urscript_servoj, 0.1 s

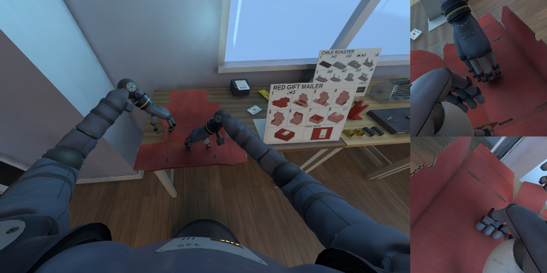R joints 46 6 -52 73 68 -75 -53, 503 72 817, 1 1 -100, -15 99 1, 76, tips 15 1 124, 21 92 125, 4 92 125, -12 93 121, -27 92 108. L joints 49 42 -39 82 90 -92 -46, 520 235 915, -22 4 -98, -21 97 9, 34, tips 15 -23 124, 21 -71 126, 4 -72 125, -12 -72 122, -28 -74 109. Torso joints 699. Base. Head 5 52. Camera 121 4 1404, 62 6 -78, 9 -100 0
servoj([0.7989, 0.1079, -0.9158, 1.2673, 1.1815, -1.3167, -0.9317]) # right
rq_move(54) # right
set_thumb([0.015, 0.001, 0.124]) # right
set_index([0.021, 0.092, 0.125]) # right
set_middle([0.004, 0.092, 0.125]) # right
set_ring([-0.012, 0.093, 0.121]) # right
set_little([-0.027, 0.092, 0.108]) # right
servoj([0.8569, 0.7330, -0.6841, 1.4371, 1.5637, -1.6072, -0.8051]) # left
rq_move(165) # left
set_thumb([0.015, -0.023, 0.124]) # left
set_index([0.021, -0.071, 0.126]) # left
set_middle([0.004, -0.072, 0.125]) # left
set_ring([-0.012, -0.072, 0.122]) # left
set_little([-0.028, -0.074, 0.109]) # left
set_torso([0.699])
set_base([0.000, 0.000, 0.0000])
set_head([0.0879, 0.9059])

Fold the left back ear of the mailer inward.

servoj([0.7993, 0.0899, -0.9378, 1.2216, 1.1584, -1.3137, -0.9270]) # right
rq_move(39) # right
set_thumb([0.018, 0.003, 0.125]) # right
set_middle([0.001, 0.107, 0.127]) # right
set_ring([-0.012, 0.092, 0.121]) # right
set_little([-0.028, 0.093, 0.107]) # right
servoj([0.8427, 0.7124, -0.6939, 1.3654, 1.5459, -1.5852, -0.8700]) # left
rq_move(164) # left
set_middle([0.004, -0.071, 0.125]) # left
set_torso([0.698])
set_base([0.000, 0.000, 0.0001])
